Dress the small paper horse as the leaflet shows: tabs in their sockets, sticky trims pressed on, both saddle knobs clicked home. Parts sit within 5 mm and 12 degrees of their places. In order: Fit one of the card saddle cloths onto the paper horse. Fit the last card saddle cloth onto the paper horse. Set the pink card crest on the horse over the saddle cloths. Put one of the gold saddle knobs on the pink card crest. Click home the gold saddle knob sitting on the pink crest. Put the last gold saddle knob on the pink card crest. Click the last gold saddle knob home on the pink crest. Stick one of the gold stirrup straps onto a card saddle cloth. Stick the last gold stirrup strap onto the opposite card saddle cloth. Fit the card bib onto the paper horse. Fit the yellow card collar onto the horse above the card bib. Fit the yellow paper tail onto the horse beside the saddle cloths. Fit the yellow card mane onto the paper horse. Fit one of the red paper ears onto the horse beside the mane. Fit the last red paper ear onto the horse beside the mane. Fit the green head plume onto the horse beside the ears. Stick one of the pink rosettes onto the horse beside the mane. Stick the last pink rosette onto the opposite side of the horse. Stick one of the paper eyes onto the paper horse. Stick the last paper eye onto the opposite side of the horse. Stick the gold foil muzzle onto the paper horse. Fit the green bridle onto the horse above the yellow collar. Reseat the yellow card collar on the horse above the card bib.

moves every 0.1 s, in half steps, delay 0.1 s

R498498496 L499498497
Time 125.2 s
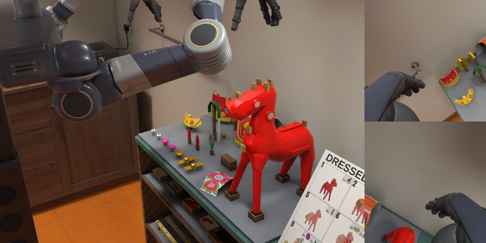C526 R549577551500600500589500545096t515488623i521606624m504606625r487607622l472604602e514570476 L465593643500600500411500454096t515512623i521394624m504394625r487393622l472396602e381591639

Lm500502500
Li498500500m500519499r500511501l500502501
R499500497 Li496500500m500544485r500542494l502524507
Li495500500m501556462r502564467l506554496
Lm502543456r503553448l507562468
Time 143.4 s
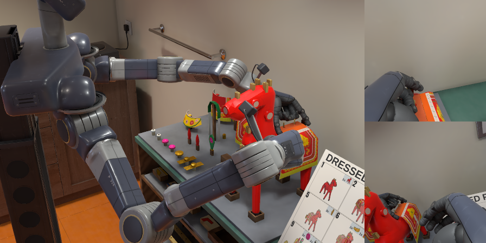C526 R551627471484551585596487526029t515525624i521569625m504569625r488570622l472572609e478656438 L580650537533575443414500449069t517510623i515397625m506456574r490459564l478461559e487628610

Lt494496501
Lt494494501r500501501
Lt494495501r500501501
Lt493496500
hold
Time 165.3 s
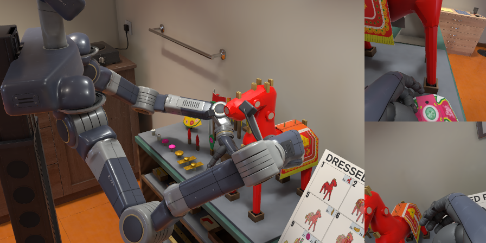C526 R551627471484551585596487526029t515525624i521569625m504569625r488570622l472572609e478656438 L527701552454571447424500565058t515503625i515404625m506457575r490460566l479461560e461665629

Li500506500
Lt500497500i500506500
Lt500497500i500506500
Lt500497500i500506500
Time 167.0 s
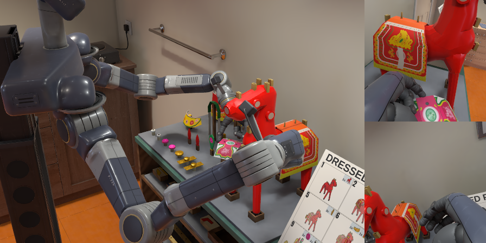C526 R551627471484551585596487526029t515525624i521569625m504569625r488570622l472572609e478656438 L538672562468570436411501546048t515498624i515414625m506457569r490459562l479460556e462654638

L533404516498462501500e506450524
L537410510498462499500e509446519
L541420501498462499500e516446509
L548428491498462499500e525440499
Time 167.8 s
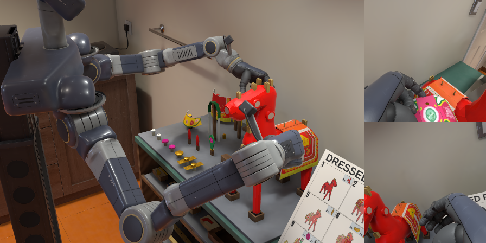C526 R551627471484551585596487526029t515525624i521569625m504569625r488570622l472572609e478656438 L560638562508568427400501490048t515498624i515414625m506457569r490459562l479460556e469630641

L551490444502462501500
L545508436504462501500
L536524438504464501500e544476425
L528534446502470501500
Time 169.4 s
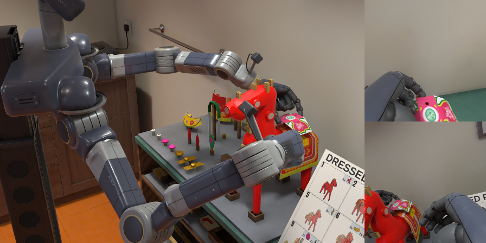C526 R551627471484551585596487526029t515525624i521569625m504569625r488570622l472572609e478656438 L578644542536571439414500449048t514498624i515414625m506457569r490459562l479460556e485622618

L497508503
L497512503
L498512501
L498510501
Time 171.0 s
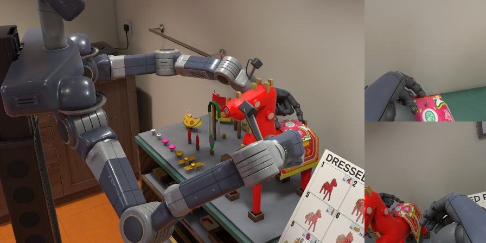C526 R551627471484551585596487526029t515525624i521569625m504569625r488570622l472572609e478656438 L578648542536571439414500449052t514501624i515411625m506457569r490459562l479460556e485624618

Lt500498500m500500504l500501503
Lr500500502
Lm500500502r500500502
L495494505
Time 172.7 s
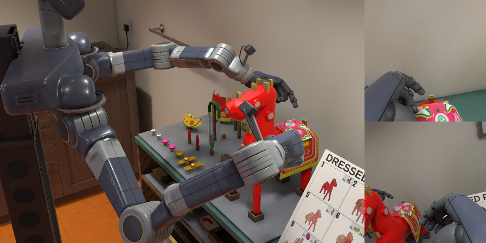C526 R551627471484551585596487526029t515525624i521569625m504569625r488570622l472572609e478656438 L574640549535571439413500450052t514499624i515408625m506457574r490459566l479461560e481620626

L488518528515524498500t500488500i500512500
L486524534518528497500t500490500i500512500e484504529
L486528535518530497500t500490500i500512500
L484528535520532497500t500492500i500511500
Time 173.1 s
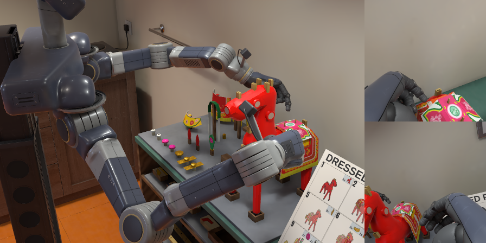C526 R551627471484551585596487526029t515525624i521569625m504569625r488570622l472572609e478656438 L572645555527577442406506465027t514483624i515424625m506457574r490459566l479461560e478621631

L484530533520534495500t501491500i500505500
L484532533520534495500t501501500
L485532531520532495500t501498500i501505499m500500498r500500499l500500498
L486534527520532495500i500501500m500500501r500501501l499500500
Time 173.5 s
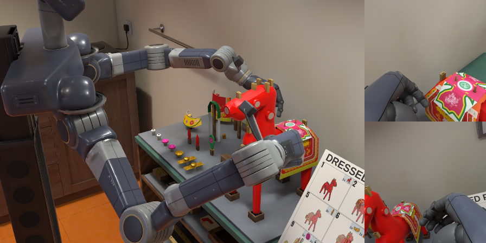C526 R551627471484551585596487526029t515525624i521569625m504569625r488570622l472572609e478656438 L568652562515585449401512491014t515474624i515433626m506457574r490459566l479461560e474625637

L487536525520532495500t500496499i500504499m500500499r500500499l500500499e492518506
L486538519518534495500t500498500i500499500m500500501r500500501l500500501e495514503
L487540517518534497500t500498500i500503500r500500499l501500500e499522496
L489540516520532497500t500498500i500502500m500500499r500500498l500500499e503524490
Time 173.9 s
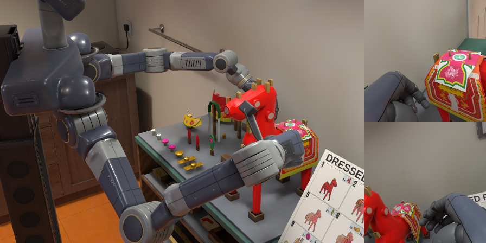C526 R551627471484551585596487526029t515525624i521569625m504569625r488570622l472572609e478656438 L566660568507591459403515517011t515472624i515436625m506457573r490460565l479461559e472629638

L490540514518532495500t500499500i500499500m500500501r500500501l500500501e505520489
L490540512518534495500r500500501l500500501
L488542511518534495500
L488540511518534495500
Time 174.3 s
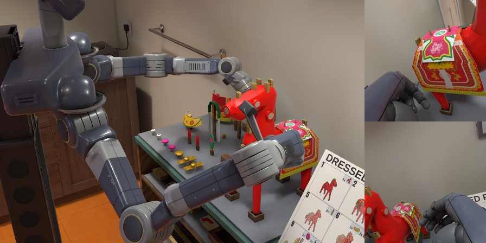C526 R551627471484551585596487526029t515525624i521569625m504569625r488570622l472572609e478656438 L564670571501596471411514543010t515471624i516436625m506457574r490460566l478461560e473633637

L490540512518534497500i499500500
L491540510518534497500
L488542511516534494500
L488542511516534494500
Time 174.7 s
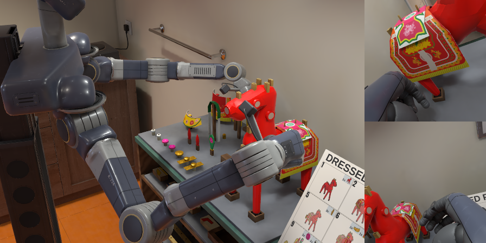C526 R551627471484551585596487526029t515525624i521569625m504569625r488570622l472572609e478656438 L562679574498599485425509566011t515471624i515435625m506457574r490460566l478461560e474637633

L490540512516532496500
L491542510516530496500
L491542508511524497500e511504482
L494538507507514498500
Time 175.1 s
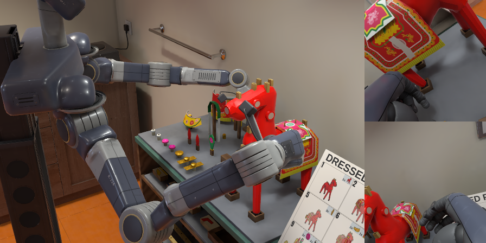C526 R551627471484551585596487526029t515525624i521569625m504569625r488570622l472572609e478656438 L560689576499600497444502583010t515471624i515435625m506457574r490460566l478461560e476639629

L497530503502506499500
L496518501
hold
hold
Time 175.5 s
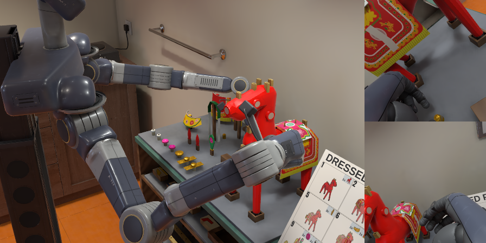C526 R551627471484551585596487526029t515525624i521569625m504569625r488570622l472572609e478656438 L560696577500600500450500587010t515471624i515435625m506457574r490460566l478461560e477641627

hold
L499510504
L499524504502500499500
L499530502
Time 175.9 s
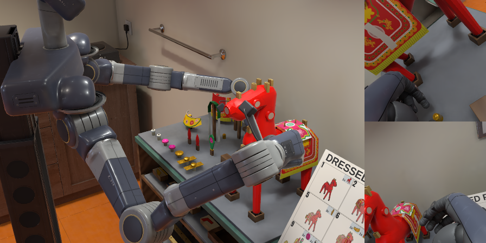C526 R551627471484551585596487526029t515525624i521569625m504569625r488570622l472572609e478656438 L560698577500600500450500587010t515471624i515435625m506457574r490460566l478461560e477642627

L498528501
L498522501
L498516501
L498508501
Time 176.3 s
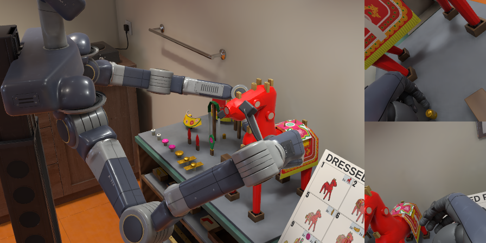C526 R551627471484551585596487526029t515525624i521569625m504569625r488570622l472572609e478656438 L560704577500600501450499587010t515471624i515435625m506457574r490460566l478461560e476645626

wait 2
Lt499497500i500503500
Lt500496500i501504500
hold
Lt500496500i500504500
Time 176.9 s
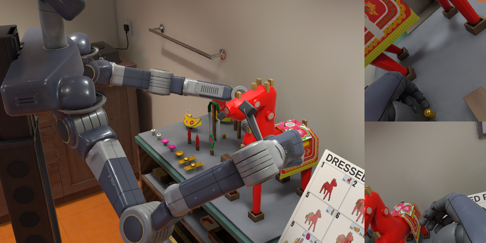C526 R551627471484551585596487526029t515525624i521569625m504569625r488570622l472572609e478656438 L560704578500600501450499587007t515469624i515437625m506457574r490460566l478461560e476645625

Li500504500
Lt500497500
Lt500501500i500501500
Lt501496499i501504499m500500498r500500499l500500499
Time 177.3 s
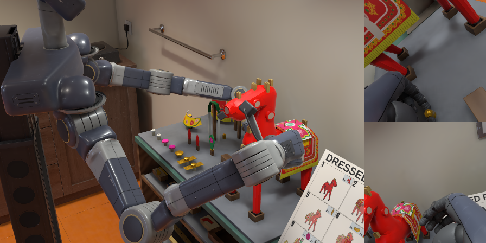C526 R551627471484551585596487526029t515525624i521569625m504569625r488570622l472572609e478656438 L560704578500600501450499587003t515467624i516441626m506457574r490460566l478461560e476645625

L498496501t501494498i501506498m500500497r500500497l501500497
L498484501t501492498i501507498m500500497
L498468499m500500497r500500497
L498450501m500500497r500500497l501500497
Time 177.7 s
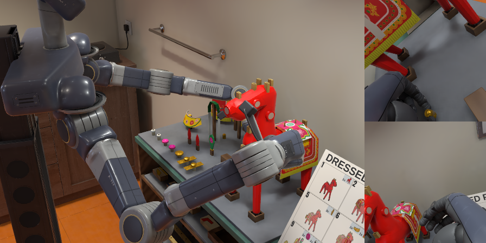C526 R551627471484551585596487526029t515525624i521569625m504569625r488570622l472572609e478656438 L560704578500600501450499587002t515466624i516442625m506457572r490460564l479461558e476645626

L498438499m500500497e506466510
L502424494499498502500m500500497r500500497e509458505
L506412487499494502500m500500497r500499497l500499498e516456496
L509404482499492502500e517450490
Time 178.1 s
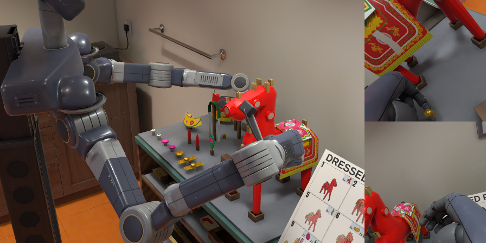C526 R551627471484551585596487526029t515525624i521569625m504569625r488570622l472572609e478656438 L560690577500600501449499586002t515465624i516442625m507457569r490460561l479461555e477638628

L511402476499492502500m500500497e521442483
L514400473499492502500
L515402469499492502500m500499498r499499499l500499499
L515404463499490502500
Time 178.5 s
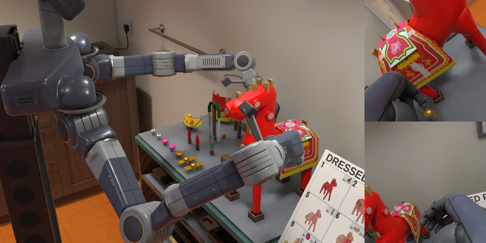C526 R551627471484551585596487526029t515525624i521569625m504569625r488570622l472572609e478656438 L563669572499600500444499583002t515465624i516442625m507456565r491459558l479460553e481626625

L515408454500490500500
L516416444501490498500
L519424435501488498500e521446427
L521438425501488498500e519450412
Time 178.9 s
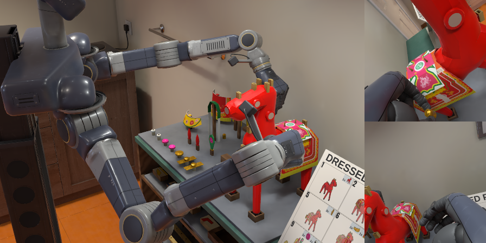C526 R551627471484551585596487526029t515525624i521569625m504569625r488570622l472572609e478656438 L568649561498600500438499579002t515465624i516442625m507455564r490458558l479459552e486615615

L522452417501488498500e512460399
L517470419501488498500
L511486432501490496500
L506504458
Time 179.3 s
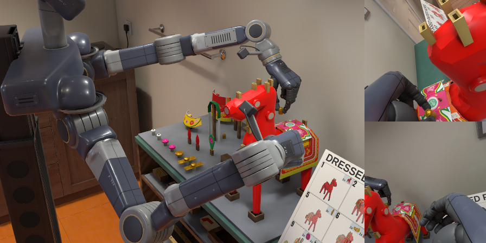C526 R551627471484551585596487526029t515525624i521569625m504569625r488570622l472572609e478656438 L573638544498600500431499572002t515465624i516442625m507455564r490458558l479459552e488606595

L501518484499498498500
L497516497
hold
hold
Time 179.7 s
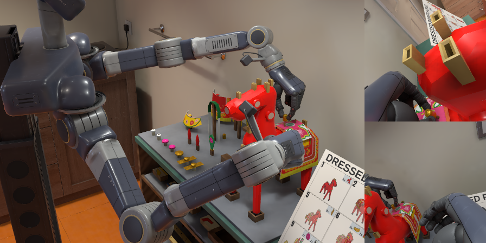C526 R551627471484551585596487526029t515525624i521569625m504569625r488570622l472572609e478656438 L574641538500600500429500571002t515465624i516442625m507455564r490458558l479459552e489607589

hold
hold
hold
L495498505
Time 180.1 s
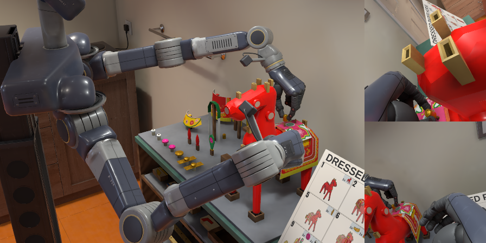C526 R551627471484551585596487526029t515525624i521569625m504569625r488570622l472572609e478656438 L574641537500600500429500571002t515465624i516442625m507455564r490458558l479459552e489607589

hold
hold
hold
L494500500503500497500
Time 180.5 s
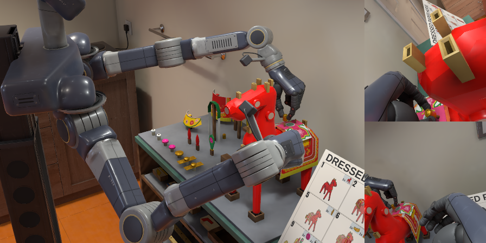C526 R551627471484551585596487526029t515525624i521569625m504569625r488570622l472572609e478656438 L574641538500600500429500571002t515465624i516442625m507455564r490458558l479459552e489607590

L492500500507500491500
L493500502507498491500
L494500500505500491500
hold
